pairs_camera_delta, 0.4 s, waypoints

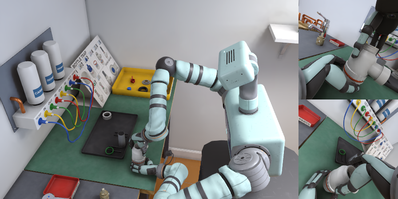R -52 224 1213, -1 80 60, -74 -41 53, 55, tips 12 2 105, 18 70 106, 3 70 105. L -47 283 1250, -44 -25 86, 88 -28 37, 49, tips 12 -8 105, 17 -69 105, 4 -70 106. Base. Camera 991, 0 -80 -60

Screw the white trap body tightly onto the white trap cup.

R: position x=+2 y=+0 z=+0 rotation rx=+0.1 ry=+39.1 rz=+28.9 grip=-20 thumb thumb_x=+2 thumb_y=+36 thumb_z=-6 index index_x=-1 index_y=-22 index_z=-4 middle middle_x=+0 middle_y=-14 middle_z=-3 | L: position x=-1 y=+0 z=+0 grip=-14 thumb thumb_x=+2 thumb_y=-34 thumb_z=-8 index index_x=-1 index_y=+24 index_z=-5 middle middle_x=+0 middle_y=+12 middle_z=-3 | base forward=+0 left=+0 turn_left=+0.0
